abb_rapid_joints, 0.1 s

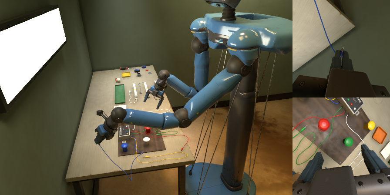R joints 4 -9 141 0 -107 -57, 418 -241 947, 43 -3 -90, 71 -60 36, 94. L joints -2 44 67 18 -76 121, 790 127 994, 55 -32 -77, 78 53 34, 7. Torso joints 662. Base. Camera 695 1098 1706, -16 -87 -46, -97 22 -7
T_ROB_R: MoveAbsJ [4.2,-8.6,141.1,-0.2,-106.8,-56.7], vmax, fine, tool0;
T_ROB_R: g_MoveTo 94.0;
T_ROB_L: MoveAbsJ [-1.7,43.7,67.0,18.2,-75.5,120.6], vmax, fine, tool0;
T_ROB_L: g_MoveTo 7.1;
Set_torso [661.7];
Set_base [0.0,0.0,0.0];

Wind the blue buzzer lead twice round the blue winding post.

T_ROB_R: MoveAbsJ [4.3,-8.6,141.0,-0.1,-106.8,-56.8], vmax, fine, tool0;
T_ROB_L: MoveAbsJ [-5.6,45.1,57.9,14.7,-67.7,127.3], vmax, fine, tool0;
T_ROB_L: g_MoveTo 0.0;
